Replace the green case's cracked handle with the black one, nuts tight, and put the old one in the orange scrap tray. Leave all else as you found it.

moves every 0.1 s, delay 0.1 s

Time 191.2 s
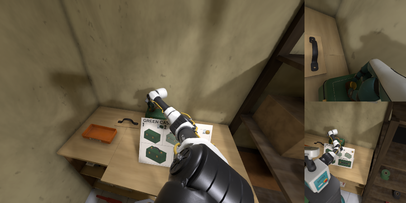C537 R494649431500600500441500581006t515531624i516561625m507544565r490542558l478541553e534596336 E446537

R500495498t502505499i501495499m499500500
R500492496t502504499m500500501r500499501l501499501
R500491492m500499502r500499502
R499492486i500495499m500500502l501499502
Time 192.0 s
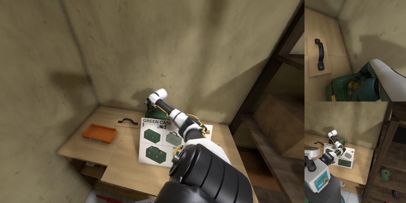C537 R493647424500600500441500581007t516531624i515562626m507544567r490541560l479540555e543597333 E446537

R498513492
R498510497
R500505499
hold
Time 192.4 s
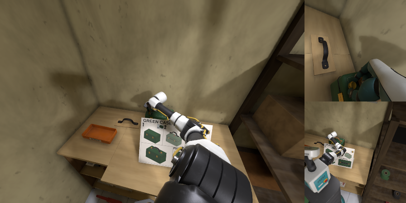C537 R492652422500600500441500581007t516531624i515562626m507544567r490541560l479540555e545599331 E446537

hold
Rt501504499i501496499
Rt500501500i500498500
Rt500499500i500501500
R500496498t500497500i499503500
R500486498t500495500i499506500
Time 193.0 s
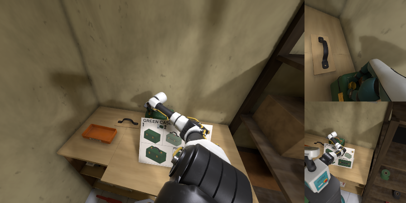C537 R492652422500600500441500581008t515530625i515562626m507544568r490541560l479540555e545599331 E446537

R501472499t500490499i500511499m500500502r500500502l500500502
R506461500500501500500t500494500i500508500m500499504r500500503
R511458501500504500500
R514467501500513500500m499500504r500500502l500500502
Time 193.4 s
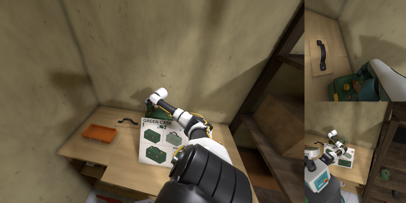C537 R494642422500600500442500581021t515522624i515572626m507543570r490541562l479540556e549595333 E446537

R516479501500522500500i500499500r500500502
R518490501500528500500l500500502
R521494503500530500500m500500501r500500502
R523497503500530500500m500500501r500499501
